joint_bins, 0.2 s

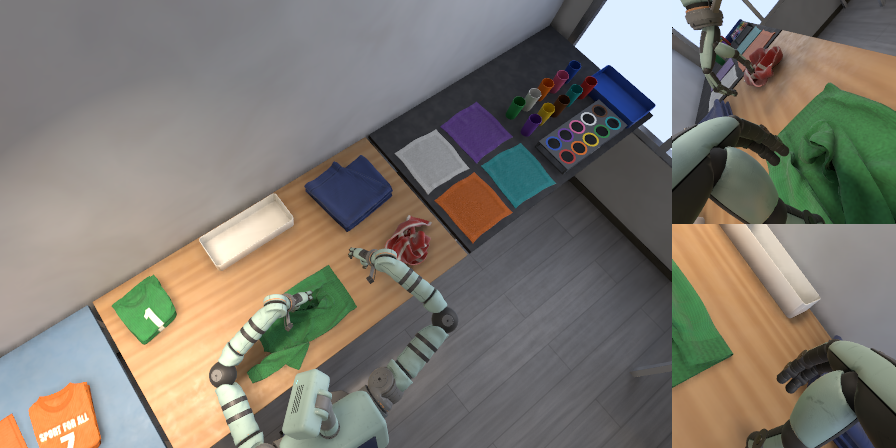R joints 77 102 -44 99 121 -70 23, 590 -401 906, 0 0 -100, 95 30 0, 50, tips 13 8 105, 18 71 106, 4 70 105. L joints 108 26 -52 80 113 -87 18, 551 -129 899, 1 -1 -100, -13 99 -1, 61, tips 13 -3 104, 18 -76 105, 3 -76 105. Torso joints 81. Base. Camera 167 56 2662, 31 -24 -92, -50 -86 5

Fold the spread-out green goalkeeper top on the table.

128 128 128 128 128 128 128 159 128 128 128 128 128 128 128 128 128 123 154 128 164 129 127 154 192 128 128 128 128 128 128 128 128 128 128 128 128 128
